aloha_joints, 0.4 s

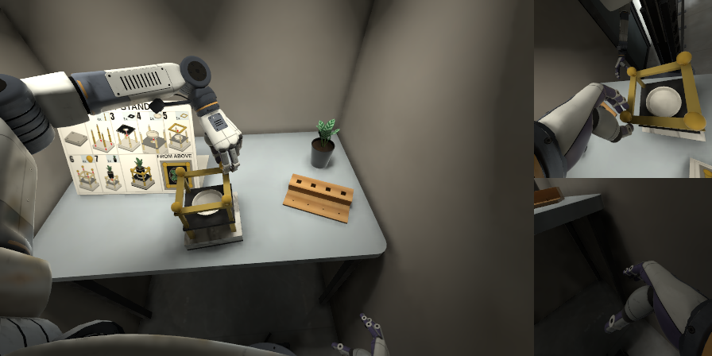R joints -50 2 0 108 -52 -3 114, 259 -201 672, 50 50 -70, 71 -71 0, 96, tips 15 -12 123, 21 106 124, 4 106 125, -13 107 122, -28 104 102. L joints 98 44 -105 81 134 -85 -96, 520 212 1007, 0 1 -100, 60 80 1, 29, tips 15 -24 125, 24 -69 126, 6 -68 125, -10 -41 61, -22 -40 55. Torso joints 719. Base. Camera 127 15 1429, 65 13 -75, 19 -98 0
[1.705, 0.773, -1.834, 1.406, 2.335, -1.480, -1.684, 0.31, 0.015, -0.024, 0.125, 0.024, -0.069, 0.126, 0.006, -0.068, 0.125, -0.010, -0.041, 0.061, -0.022, -0.040, 0.055, -0.881, 0.032, -0.004, 1.883, -0.910, -0.049, 1.991, 1.00, 0.015, -0.012, 0.123, 0.021, 0.106, 0.124, 0.004, 0.106, 0.125, -0.013, 0.107, 0.122, -0.028, 0.104, 0.102, 0.719, 0.000, 0.000, 0.000]

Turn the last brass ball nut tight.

[1.837, 1.022, -1.969, 1.769, 2.143, -0.889, -0.839, 0.31, 0.015, -0.024, 0.125, 0.023, -0.069, 0.126, 0.006, -0.068, 0.125, -0.010, -0.041, 0.065, -0.021, -0.039, 0.058, -0.880, 0.033, -0.004, 1.883, -0.909, -0.050, 1.991, 1.00, 0.015, -0.012, 0.123, 0.021, 0.106, 0.124, 0.004, 0.106, 0.125, -0.013, 0.107, 0.122, -0.028, 0.104, 0.102, 0.719, 0.000, 0.000, 0.000]
